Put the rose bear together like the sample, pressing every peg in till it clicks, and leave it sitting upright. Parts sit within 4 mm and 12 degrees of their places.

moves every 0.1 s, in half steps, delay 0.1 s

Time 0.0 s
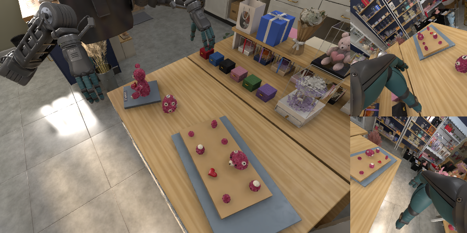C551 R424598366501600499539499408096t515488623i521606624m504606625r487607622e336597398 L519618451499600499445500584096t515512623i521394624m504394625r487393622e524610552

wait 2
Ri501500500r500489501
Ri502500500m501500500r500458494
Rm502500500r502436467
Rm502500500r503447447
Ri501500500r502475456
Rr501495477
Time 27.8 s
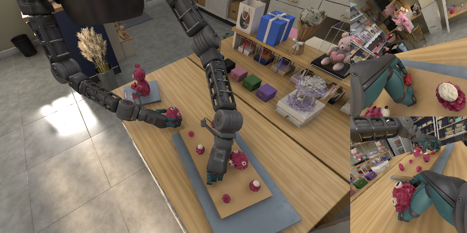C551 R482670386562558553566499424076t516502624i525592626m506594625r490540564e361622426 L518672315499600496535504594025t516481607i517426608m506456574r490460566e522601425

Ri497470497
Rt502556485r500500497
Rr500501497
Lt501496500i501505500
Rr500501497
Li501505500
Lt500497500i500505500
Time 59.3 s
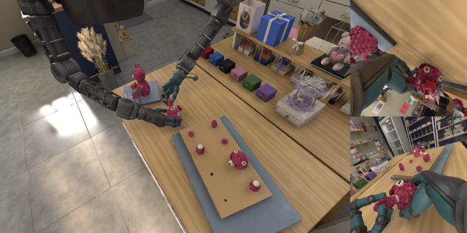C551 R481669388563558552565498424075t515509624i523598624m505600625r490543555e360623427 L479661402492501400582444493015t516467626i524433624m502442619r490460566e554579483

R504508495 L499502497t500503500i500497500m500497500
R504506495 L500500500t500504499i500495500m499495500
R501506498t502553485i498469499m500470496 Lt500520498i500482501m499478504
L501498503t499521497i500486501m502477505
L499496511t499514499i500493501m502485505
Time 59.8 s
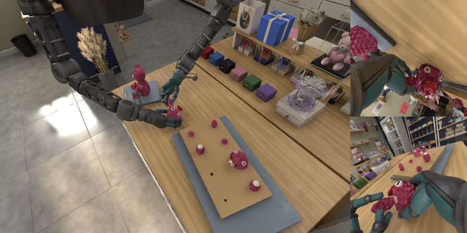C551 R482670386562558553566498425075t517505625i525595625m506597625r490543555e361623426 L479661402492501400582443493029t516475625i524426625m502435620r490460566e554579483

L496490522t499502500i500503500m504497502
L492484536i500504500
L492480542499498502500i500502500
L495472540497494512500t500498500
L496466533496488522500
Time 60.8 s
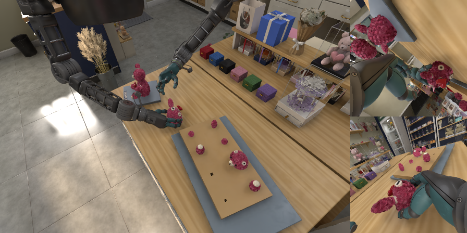C551 R482670386562558553566498424075t517505625i525595625m507597625r490543555e362622426 L479648411508498400595468508050t515486624i524421625m506421625r490460566e556574486

L513478466499482535500
L516478461502482534500
L517478457504482535500
L520480452506482534500
L520482447506482534500
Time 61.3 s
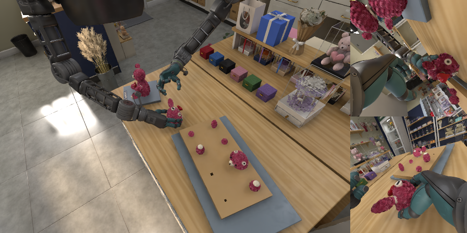C551 R482670386562558553566498424075t517505625i525595625m507597625r490543555e362622426 L483643403523504403597495522050t515486624i524421625m506421625r490460566e555576485

L520482443509482533500
L521482439511482534500
L526482435514482531500
L526486433517480530500
L526486428518480528500
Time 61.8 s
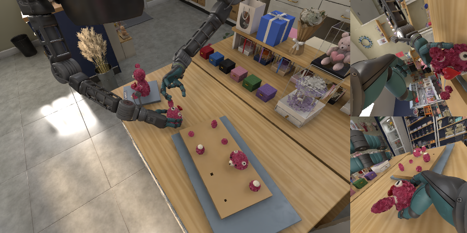C551 R482670386562558553566498424075t517505625i525595625m507597625r490543555e362622426 L490639386536523409589521540050t515486624i524421625m506421625r490460566e555578482

L528488425521480527500
L530490419522480523500e499514473
L530494419523478522500e495520467
L531498418527478519500
L531500418528476515500
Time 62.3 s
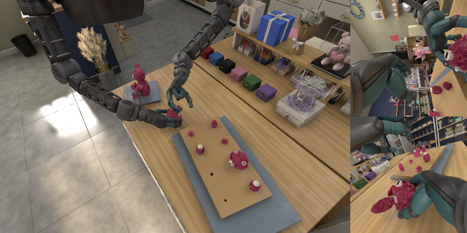C551 R482670386562558553566498424075t517505625i525595625m507597625r490543555e362623426 L498638367544547424573530561050t515486624i524421625m506421625r490460566e554583475

L529504419530476512500
L528512420531476510500
L526518424531476505500
L524524429530474503500
L518536436529474498500
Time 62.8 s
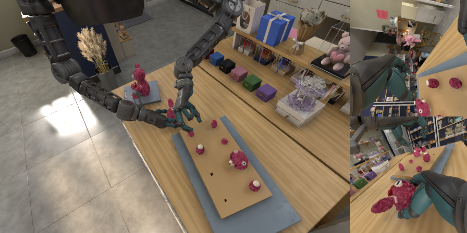C551 R482670386562558553566498424075t517505625i525595625m507597625r490543555e362623426 L505641348552566446558519579050t515486624i524421625m506421625r490460566e550590462

L516544446528476495500
L508544464522480495500
L504538482512486497500
L502524496505494498500
hold
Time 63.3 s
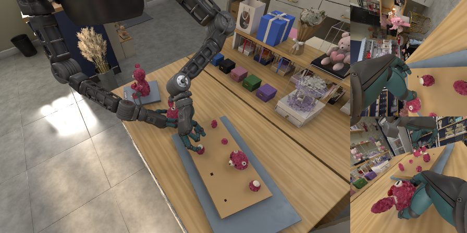C551 R482670386562558553566498425075t517505625i525595625m507597625r490543555e362623426 L508651338562573472542499591050t515486624i524421625m506421625r490460566e540599447

L500500500500500500500
hold
L500504500
L502516501
L502530501e496504498
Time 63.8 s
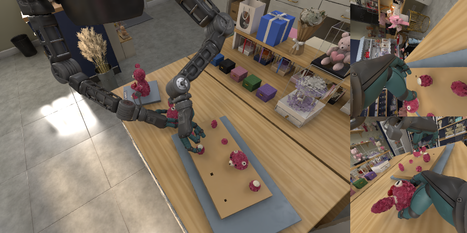C551 R482670386562558553566498424075t517505625i525595625m507597625r490543555e362622426 L508652337562573472542499591050t515486624i524421625m506421625r490460566e539599447

L499544502
Rt501555484i496470498 L500548500497500501500
Rt501554485 L497546501
L500534500
L500518500
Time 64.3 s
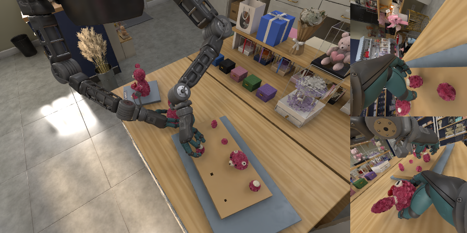C551 R482670386562558553566498424075t517505625i524595625m506597625r490543555e362623426 L508663338562573472542500591050t515486624i524421625m506421625r490460566e536602447

hold
hold
L500500500
Lt501493500i497507500m498508500
Lt502478501i498509502m497509503
Lt504470497i499519496m499518494
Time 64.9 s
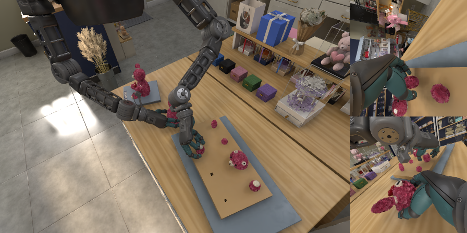C551 R482670386562558553566498425075t517505625i524595625m506597625r490543555e362623426 L508664338562573472542500591038t516479625i522426626m504426626r490460566e536603447

Lt504469494i500519495m500518493
Lt506462486i500519495m501518492
Lt504460486i499518495m501517492
Li499518494
Li498519494m501517491
